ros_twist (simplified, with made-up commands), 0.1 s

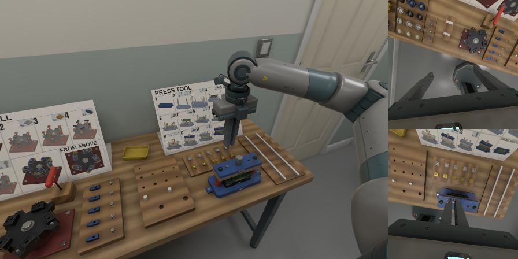R 518 -331 1010, 1 0 -100, 0 -100 0, 9. L 391 402 1125, 0 0 -100, 41 -91 0, 128. Base. Camera 134 -34 1423, 73 -31 -61, -39 -92 0

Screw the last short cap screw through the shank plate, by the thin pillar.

right_twist: {linear: {x: -0.083, y: -0.161, z: -0.090}, angular: {x: -0.02, y: -0.06, z: 0.84}}
right_gripper: {position: 0.000}
left_twist: {linear: {x: -0.001, y: -0.004, z: 0.002}, angular: {x: 0.00, y: 0.00, z: 0.00}}
left_gripper: {position: 0.128}
cmd_vel: {linear: {x: 0.000, y: 0.000}, angular: {z: 0.00}}
